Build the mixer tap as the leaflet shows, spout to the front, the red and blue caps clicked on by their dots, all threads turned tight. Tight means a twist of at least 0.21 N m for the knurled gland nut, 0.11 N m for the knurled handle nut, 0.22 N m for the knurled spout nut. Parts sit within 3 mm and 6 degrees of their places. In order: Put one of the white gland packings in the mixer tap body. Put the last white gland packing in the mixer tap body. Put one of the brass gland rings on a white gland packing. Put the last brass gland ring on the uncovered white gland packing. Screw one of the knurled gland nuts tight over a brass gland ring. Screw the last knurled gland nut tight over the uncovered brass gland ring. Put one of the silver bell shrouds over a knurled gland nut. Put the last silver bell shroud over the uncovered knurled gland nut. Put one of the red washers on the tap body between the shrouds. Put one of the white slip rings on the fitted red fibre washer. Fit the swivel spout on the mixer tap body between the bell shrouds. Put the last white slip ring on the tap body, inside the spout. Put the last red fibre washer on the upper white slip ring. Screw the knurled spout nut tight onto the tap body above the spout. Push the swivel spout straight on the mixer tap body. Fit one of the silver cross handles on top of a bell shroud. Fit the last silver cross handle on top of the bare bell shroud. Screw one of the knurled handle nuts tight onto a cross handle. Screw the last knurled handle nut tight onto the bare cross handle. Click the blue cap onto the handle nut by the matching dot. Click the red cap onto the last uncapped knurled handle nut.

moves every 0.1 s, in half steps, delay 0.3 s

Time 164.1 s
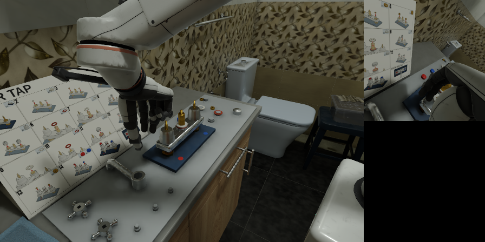C531 R471578363499600501527499596056t521528677i534605678m509605678r486557594l470555585e562474321

R496522475498536501500
R499524476498534501500
R501524477497536499500
R502524479497536499500
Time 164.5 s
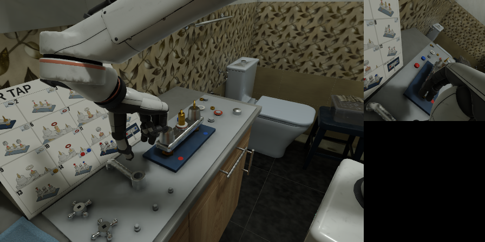C531 R469582356500600501553499585056t521528677i534605678m509605678r486557594l470555585e552482320

R502526479498536501500
R505528479498536501500
R507528483497536499500
R507520487497528499500
